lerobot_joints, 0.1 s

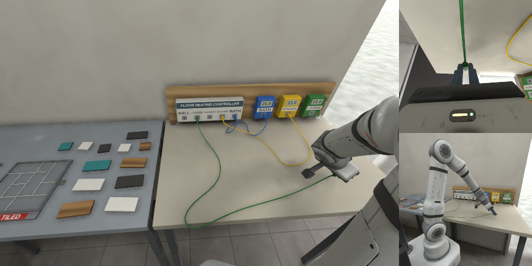R joints 14 7 130 -67 28 98, 490 -210 59, 34 -53 -77, 82 57 -3, 13. Torso joints 367. Base. Head 14 40. Camera 5 171 558, 74 19 -64, 24 -97 0
{"j1.pos": 14.3, "j2.pos": 7.3, "j3.pos": 130.3, "j4.pos": -67.3, "j5.pos": 28.0, "j6.pos": 97.7, "grip.pos": 12, "t1.pos": 367.4, "forward.pos": 0.0, "left.pos": 0.0, "turn_left.pos": 0.0, "pan.pos": 14.1, "tilt.pos": 40.0}

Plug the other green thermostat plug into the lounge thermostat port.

{"j1.pos": 16.1, "j2.pos": 8.4, "j3.pos": 122.8, "j4.pos": -55.1, "j5.pos": 25.1, "j6.pos": 72.9, "grip.pos": 0, "t1.pos": 367.4, "forward.pos": 0.0, "left.pos": 0.0, "turn_left.pos": 0.0, "pan.pos": 14.1, "tilt.pos": 40.0}
